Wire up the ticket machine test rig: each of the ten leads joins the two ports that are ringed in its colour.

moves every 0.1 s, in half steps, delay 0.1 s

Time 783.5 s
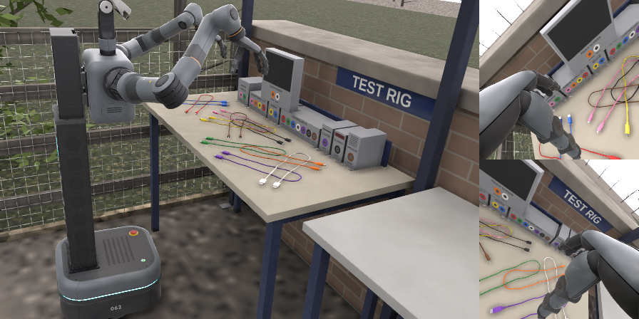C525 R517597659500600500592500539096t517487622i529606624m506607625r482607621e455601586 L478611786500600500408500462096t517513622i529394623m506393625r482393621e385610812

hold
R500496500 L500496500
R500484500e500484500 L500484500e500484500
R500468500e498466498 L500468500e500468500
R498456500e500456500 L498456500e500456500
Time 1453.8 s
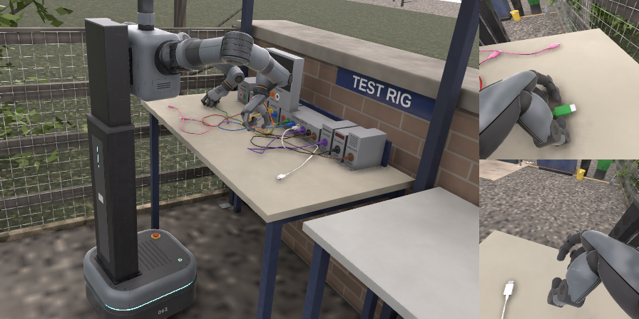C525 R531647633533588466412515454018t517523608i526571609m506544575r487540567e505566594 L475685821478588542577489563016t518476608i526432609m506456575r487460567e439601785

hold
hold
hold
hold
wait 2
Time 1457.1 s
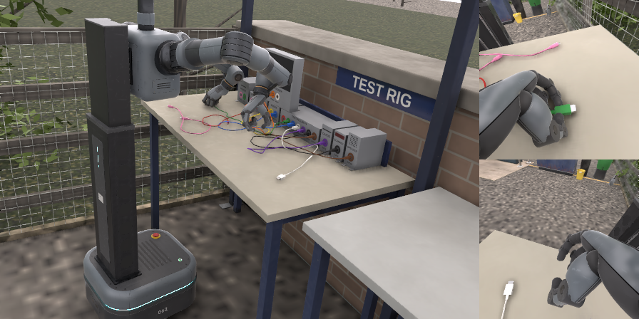C525 R531647633533588466412515454018t517523608i526571609m506544575r487540567e505566594 L475684821481591537576490564003t517468607i525442609m506456571r487460563e437599787

L498474500t502490496i499511494m500500497r500500497
L498476498t502491497i499510495m500500497r500500497
L500482500m500500497
L500490500t502491496m500500497r500499498
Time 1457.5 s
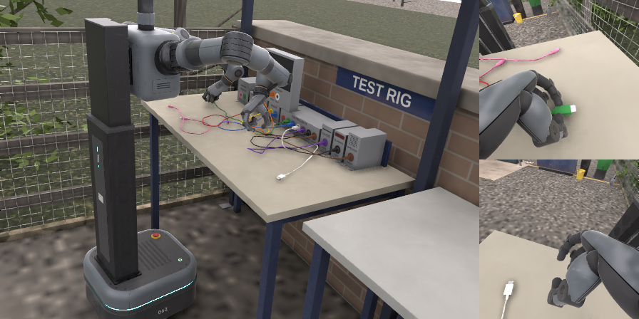C525 R531647633533588466412515454018t517523608i526571609m506544575r487540567e505566594 L475679821481591537576490564003t517468607i525442609m506456567r487460559e436595788

hold
L500498500
Lm500499499r500499499
hold
L500500500500502500500
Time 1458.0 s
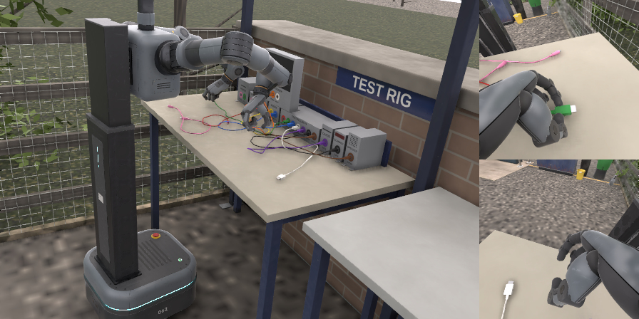C525 R531647633533588466412515454018t517523608i526571609m506544575r487540567e505566594 L475677821481591537576490564003t517468607i525442609m506455564r487458557e435594789

L500498500500510500500
L500496502500518500500
L500494502502530500500
L500492502504542500500
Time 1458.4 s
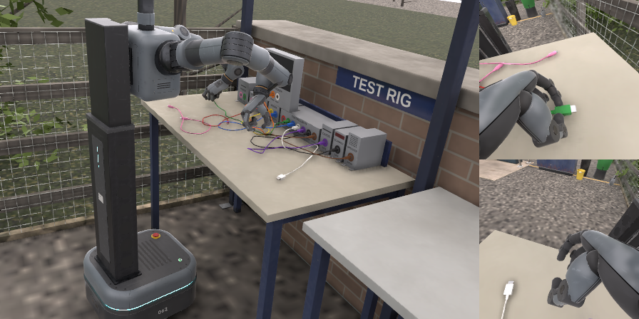C525 R531647633533588466412515454018t517523608i526571609m506544575r487540567e505566594 L475677822485591539582490556004t517468607i525442609m506455564r487458557e435590790

L500490502504550500500t502489495i499511493r500499500
L500492502502554500500
L504492500502556498500
L508492501502556498500t503487494i499513491
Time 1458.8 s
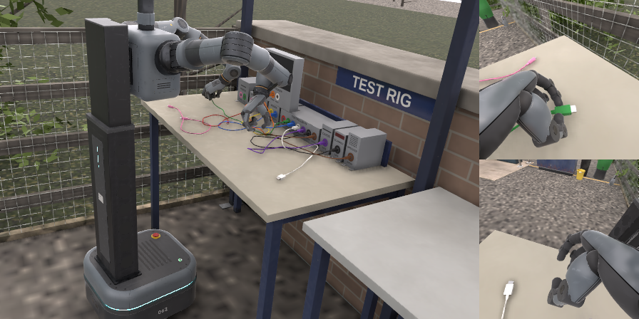C525 R531647633533588466412515454018t517523608i526571609m506544575r487540567e505566594 L476676822499590544596489525004t516468607i525442609m506455564r486457557e432583792

L514492502502554500500t503485493i499515490
L522494500502554502500t504483491i499517488
L532494498504554502500t503486493i499514491m500500499r500500499
L543494497504552502500t502490496i499510494
